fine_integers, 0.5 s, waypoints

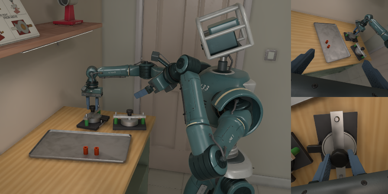R 563 -487 98, 0 0 -100, 96 -29 0, 38. L 357 117 409, 48 -69 -54, -69 -68 27, 110. Base. Camera 542 1145 737, -16 -93 -33, -99 16 4
56282,-48721,9801,25203,18679,28,3763,35708,11652,40876,22206,-7477,10228,11000,0,0,0

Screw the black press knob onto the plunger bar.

56161,-48728,9597,31334,2334,-76,3384,35728,11619,40875,22208,-7479,10224,11000,3,3,0
